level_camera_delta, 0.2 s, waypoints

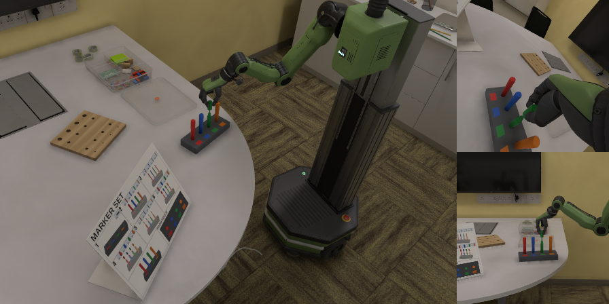R 12 1077 1380, -2 100 -2, -100 -2 -9, 10, tips 15 33 124, 24 56 126, 5 59 125, -10 43 56. Base. Camera 1247, 6 70 71, 100 -8 0

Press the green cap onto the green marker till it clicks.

R500514500498500501490t503527490i497485494m500487494r500500500 B500500500
